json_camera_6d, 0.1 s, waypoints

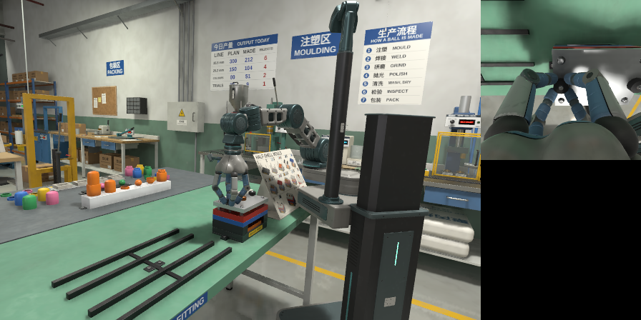R -34 136 920, -5 99 15, 98 1 21, 25, tips 0 -21 158, 21 0 158, 0 23 159, -22 0 158. Base. Camera 1207, 5 -99 -15
{"arm": {"position": [-0.034, 0.136, 0.920], "rotation": [-0.207, -0.158, 0.965, 0.977, 0.014, 0.212], "gripper": 0.025, "thumb": [0.000, -0.021, 0.158], "index": [0.021, 0.000, 0.158], "middle": [0.000, 0.023, 0.159], "ring": [-0.022, 0.000, 0.158]}, "base": [0.000, 0.000, 0.000]}

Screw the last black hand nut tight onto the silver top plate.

{"arm": {"position": [-0.034, 0.136, 0.921], "rotation": [0.283, -0.132, 0.950, 0.958, 0.093, -0.272], "gripper": 0.007, "thumb": [0.000, -0.008, 0.150], "index": [0.002, 0.000, 0.145], "middle": [0.000, 0.000, 0.145], "ring": [-0.002, 0.000, 0.145]}, "base": [0.000, 0.000, 0.000]}
